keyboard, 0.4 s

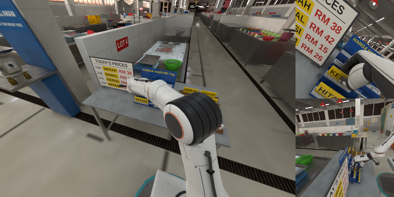R -38 533 692, 9 95 30, 28 -31 91, 7, tips 21 51 177, 35 80 179, 9 79 178, -15 61 79, -31 60 73. Base. Head 20 42. Camera 637, 0 67 75, 100 0 0

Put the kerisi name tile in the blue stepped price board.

> r14 s4 z12 thumb 0 -7 0 index 0 5 0 middle 0 6 -1 ring 0 -3 5 little -1 -2 4
